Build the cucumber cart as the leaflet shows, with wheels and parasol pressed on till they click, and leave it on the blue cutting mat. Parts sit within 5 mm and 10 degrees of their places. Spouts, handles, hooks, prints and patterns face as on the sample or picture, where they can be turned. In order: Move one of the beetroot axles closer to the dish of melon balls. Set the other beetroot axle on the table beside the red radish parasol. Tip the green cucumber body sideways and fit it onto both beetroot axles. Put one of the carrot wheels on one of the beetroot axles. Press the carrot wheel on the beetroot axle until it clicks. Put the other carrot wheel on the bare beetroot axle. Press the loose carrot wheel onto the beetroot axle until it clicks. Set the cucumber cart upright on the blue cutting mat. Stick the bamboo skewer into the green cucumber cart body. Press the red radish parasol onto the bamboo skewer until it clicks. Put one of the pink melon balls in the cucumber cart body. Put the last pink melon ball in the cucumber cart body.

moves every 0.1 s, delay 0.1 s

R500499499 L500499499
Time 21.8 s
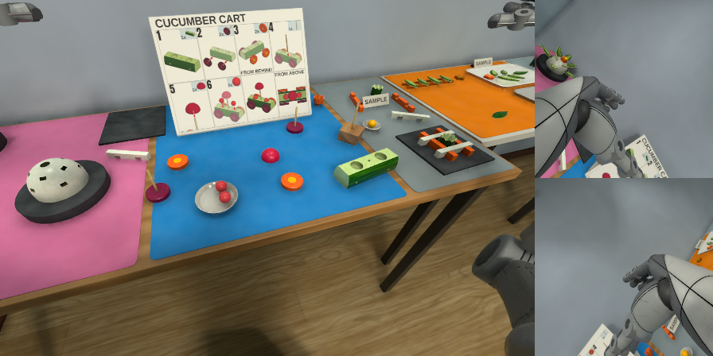C545 R587517355425496566566484573104t509490633i525612635m507613635r489613631e615609300 L423515333538499593592490463103t509510633i525388635m507387635r489387631e369492223

B498497502
B491489507
B483477514
B475466521
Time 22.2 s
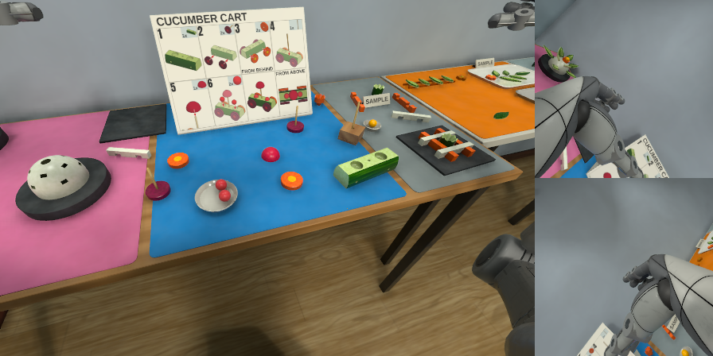C545 R587517355425497566566484574104t509490633i525612635m507613635r489613631e616609299 L423516333538500593592489463103t509510633i525388635m507387635r489387631e369492224

B468457526
B464451530
B462447532
B462448532
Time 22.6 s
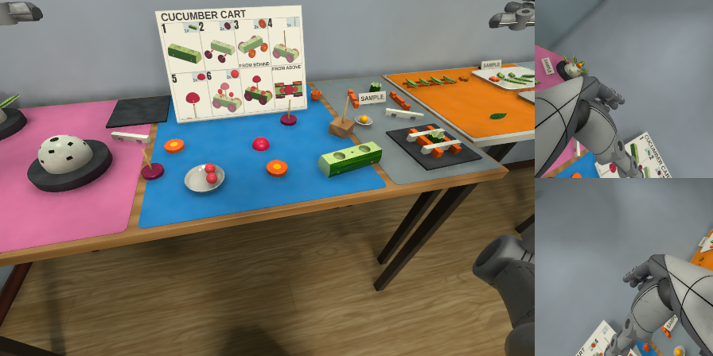C545 R587516355425496566566484573104t509490633i525612635m507613635r489613631e614609300 L423515333538499593592490462103t509510633i525388635m507387635r489387631e366492226

B464451530
L499500499 B469457526
B475466521
B483477515
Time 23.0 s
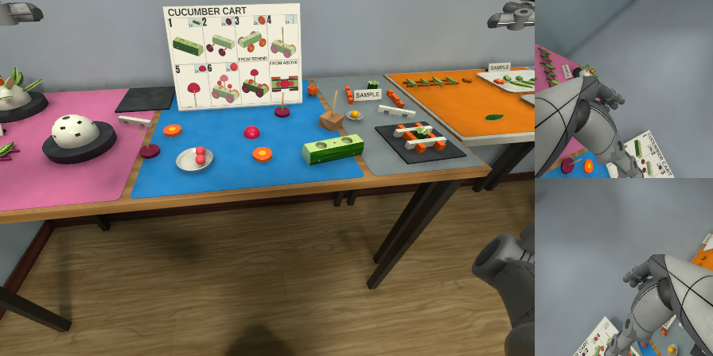C545 R587517355425496566566484573104t509490633i525612635m507613635r489613631e613609301 L423515333538499593592490463103t509510633i525388635m507387635r489387631e366492226

B492489507
hold
hold
hold
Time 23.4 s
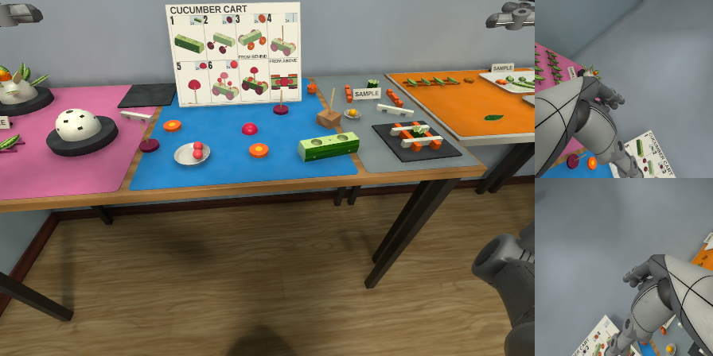C545 R587517355425496566566484574104t509490633i525612635m507613635r489613631e615609300 L422516333537500593592490463103t509510633i525388635m507387635r489387631e368492223

hold
hold
R500497499 L500497499
R499491500e499493500 L499492500e500492501
